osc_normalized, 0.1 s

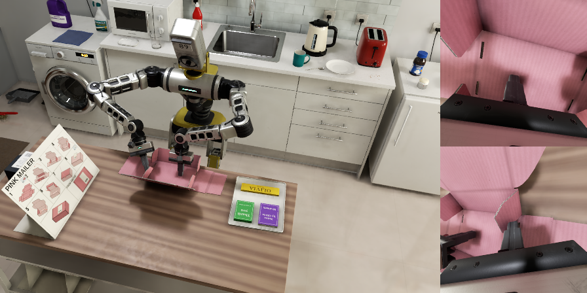R 458 -103 52, 44 40 -80, 36 -90 -25, 0. L 410 50 16, 19 0 -98, 2 -100 0, 0. Base. Camera 1682 557 1373, -73 -18 -65, -26 96 3

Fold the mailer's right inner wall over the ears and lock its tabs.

[-0.016, -0.083, 0.060, -0.003, 0.005, 0.006, 0.99, 0.000, 0.000, 0.000, 0.000, 0.000, 0.000, 0.99, 0.000, 0.000, 0.000]
